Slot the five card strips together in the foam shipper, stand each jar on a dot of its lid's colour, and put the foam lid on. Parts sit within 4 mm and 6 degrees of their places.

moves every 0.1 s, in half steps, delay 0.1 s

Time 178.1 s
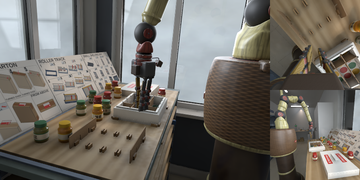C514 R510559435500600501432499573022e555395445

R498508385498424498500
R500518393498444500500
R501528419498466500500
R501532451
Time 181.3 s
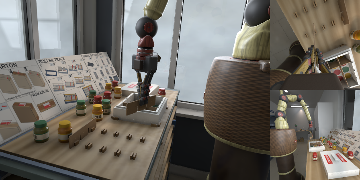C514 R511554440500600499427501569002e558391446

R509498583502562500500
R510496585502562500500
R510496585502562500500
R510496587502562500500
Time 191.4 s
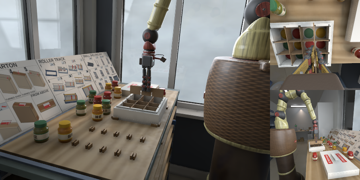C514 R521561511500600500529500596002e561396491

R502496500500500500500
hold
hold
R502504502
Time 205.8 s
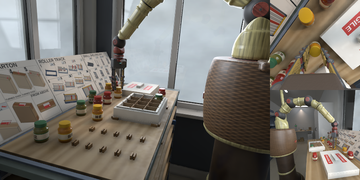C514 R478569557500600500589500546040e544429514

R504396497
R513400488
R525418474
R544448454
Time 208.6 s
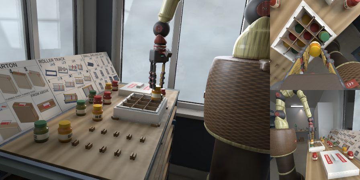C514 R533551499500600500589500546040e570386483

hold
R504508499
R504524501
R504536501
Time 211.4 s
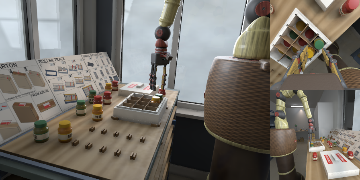C514 R537556512500600500589500546052e569389491

R534498618
R534498618
R534498616
R534500614
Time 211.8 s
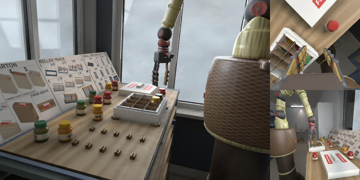C514 R543555537499600499589501546060e576391505

R531504609
R530512599
R522520576
R514526544502500500500
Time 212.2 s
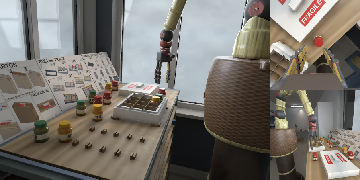C514 R549557557500600499589501546060e581396518

R506522517
R502510502
R500498498
hold
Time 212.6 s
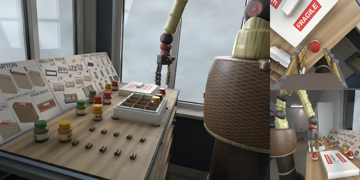C514 R551562564500600499589501546060e581401523

hold
hold
hold
R499496496
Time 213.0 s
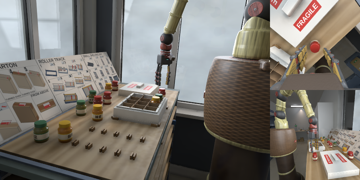C514 R551561564500600500589500546060e581400523

R499496494
hold
hold
hold
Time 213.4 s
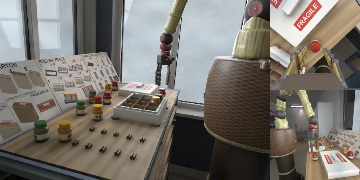C514 R551561563500600500589500546060e581400523

R504518497
R506536497500500500492
R504542497
R500530500502500500472
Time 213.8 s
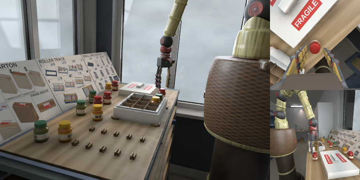C514 R551567563500600500589500546060e580404524

R502516498
R501504496
hold
R503498495
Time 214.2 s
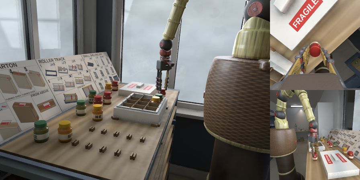C514 R551570564500600500589500546040e578407526

hold
hold
R501474496
R501448496
R500416500
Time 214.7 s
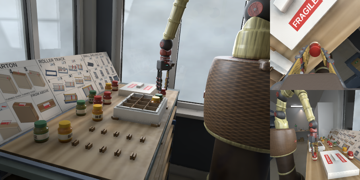C514 R551570563500600500589500546040e579406525

R499400496
R492402489
R485418476
R469442454
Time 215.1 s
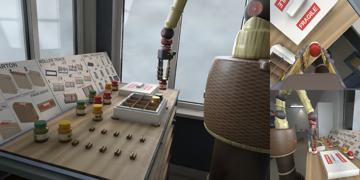C514 R551551562500600501589500546040e584393517

R455464434
R448482416
R445492411
R447494408
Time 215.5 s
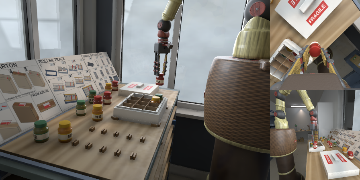C514 R542543550501600501589499546040e581386507

R447496410
R447498410
R448502414
R456512427
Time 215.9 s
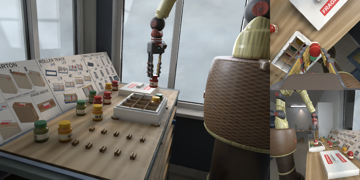C514 R532543533501600501589499546040e575385497

R466526444
R482534468
R494534489
R500518500
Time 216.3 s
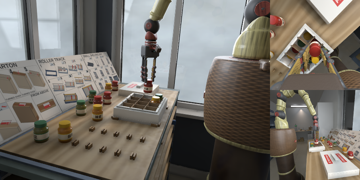C514 R523549518501600501589499546040e568388492

R504504501
hold
hold
hold
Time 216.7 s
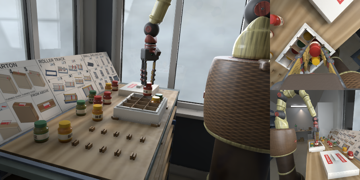C514 R523552518500600500589500546040e567390493

hold
hold
R503496504
hold
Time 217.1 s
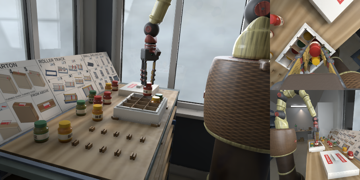C514 R523552518500600500589500546040e566390493

hold
hold
R504510499
R506524501
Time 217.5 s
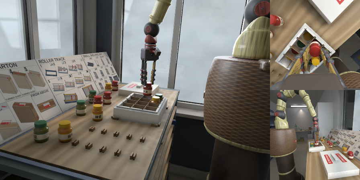C514 R523552518500600500589500546040e567390493

R506534501
R504538501
R504542499
R502542500
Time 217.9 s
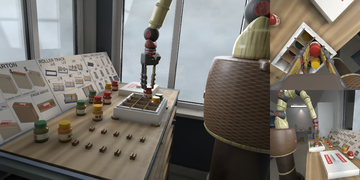C514 R523559519500600500589500546040e563396495

R504532499
R504520499
hold
hold
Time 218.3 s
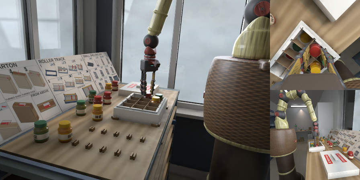C514 R523567519500600500589500546040e560401497

R502500500500500500512
hold
hold
hold
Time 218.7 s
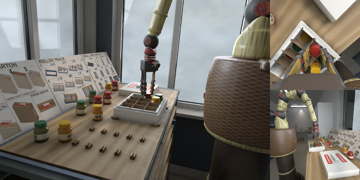C514 R523567519500600500589500546040e559402498

hold
hold
R504492499
R504472499
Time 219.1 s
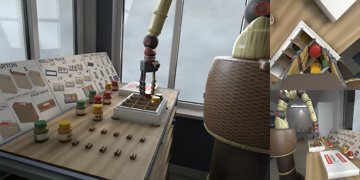C514 R523567519500600500589500546052e559402498

R498452500
R474444504
R446452505498500500508
R409470510
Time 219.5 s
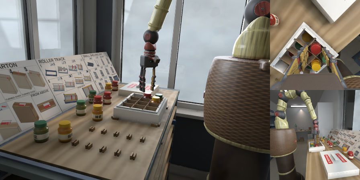C514 R521559519500600501589500546052e562397495

R381486514
R367496514
R364496512
R368496512
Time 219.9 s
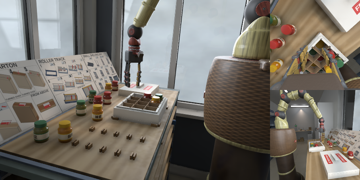C514 R498556521501600500589500546055e553402494

R369494514
R369494514
R369498514
R377506515
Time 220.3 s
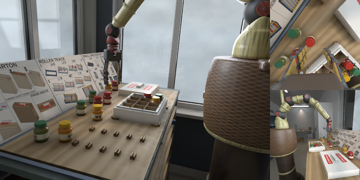C514 R469555524501600499589499546060e540415494

R391514513
R424524508
R460526505503500504500
R488516502
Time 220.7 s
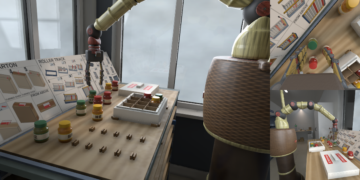C514 R445559526501600499589499546060e529434495

hold
hold
hold
hold
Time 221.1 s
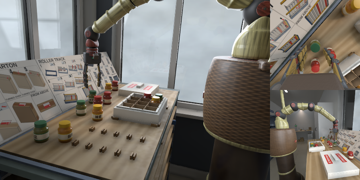C514 R443561526500600500589500546060e529437495

R502498502
R502508502
R503526504
R505538503498500500492
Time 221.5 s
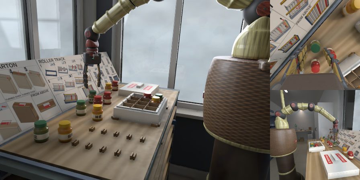C514 R443562527500600500589500546060e528438495

R502536502
R502524500500500502472
R504510499
hold
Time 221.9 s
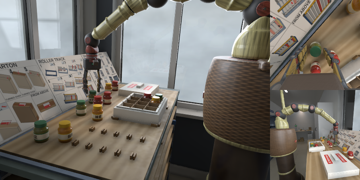C514 R443570527500600500589500546060e527445496

R504496499500500500500
hold
R504498501
hold
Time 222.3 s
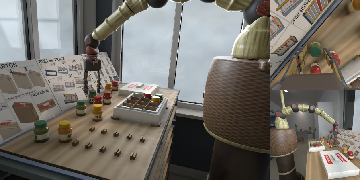C514 R443571527500600500589500546055e527445496

hold
hold
hold
hold
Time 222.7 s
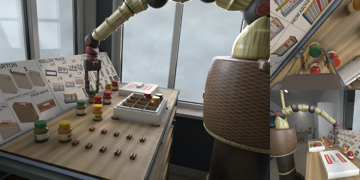C514 R443571527500600500589500546040e527445496

R504494499500500500490
R506492499
hold
hold
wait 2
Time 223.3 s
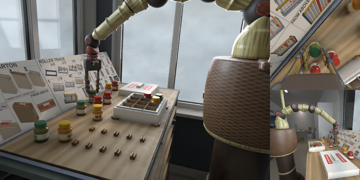C514 R443570527500600500589500546039e527444496

hold
R504468499
R504438499
R502406500
R508394499
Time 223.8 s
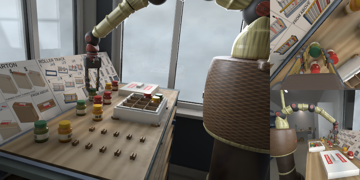C514 R443565527500600500589500546039e528439495

R519400493
R538420485
R566450469
R585470458
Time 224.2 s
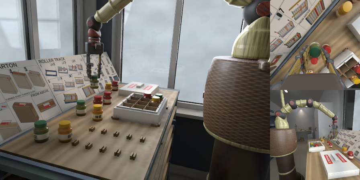C514 R446548526499600500589501546039e533423493

R600486452
R603492454
R603496454
R601496454
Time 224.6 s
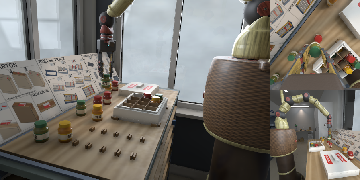C514 R464543517499600500589501546039e543405488

R602496452
R602494452
R602494452
R602496452
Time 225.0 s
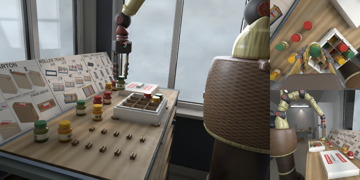C514 R487543505499600500589501546039e554394483

R602496452
R603496454
R603496454
R599500454
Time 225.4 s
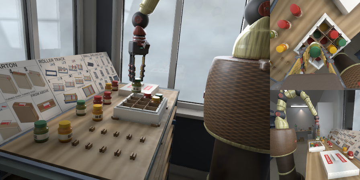C514 R509543495499600500589501546039e564386478

R587512458
R570526466
R542534482
R517534494
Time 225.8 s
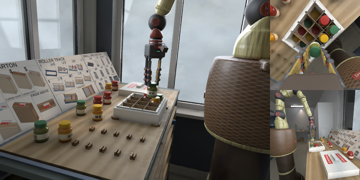C514 R527546486499600500589500546039e570383474

R506520499
R504504501
hold
hold
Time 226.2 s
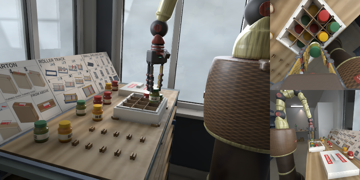C514 R528552485500600500589500546039e568386474

R502506500
R500520500
R500526500
R502524500
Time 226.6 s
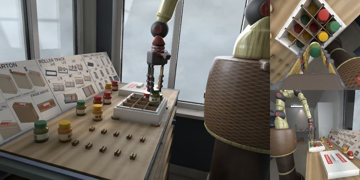C514 R529554485500600500589500546039e566387475

R504530499
R504536499
R504536501
R502530502
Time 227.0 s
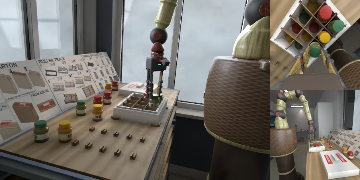C514 R529561484500600500589500546039e561393476

R502520502
R504512499
R506504499
hold
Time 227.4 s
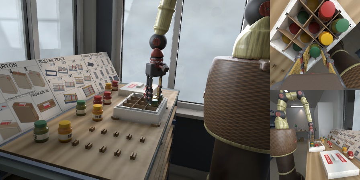C514 R529567485500600500589500546039e558398477

hold
hold
hold
R500498502
R500498502
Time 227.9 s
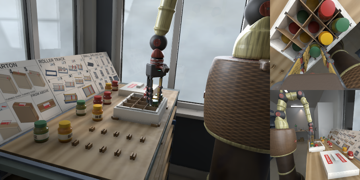C514 R529567484500600500589500546039e558398477

hold
hold
R502498502500500500512
hold
hold
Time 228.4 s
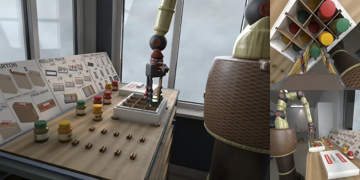C514 R529567485500600500589500546039e558398477

hold
hold
hold
hold
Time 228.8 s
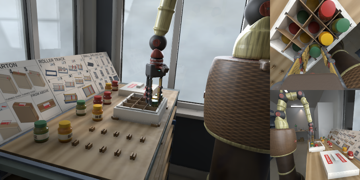C514 R528567485500600500589500546048e557398477

hold
R502484500
R502462500
R491446507
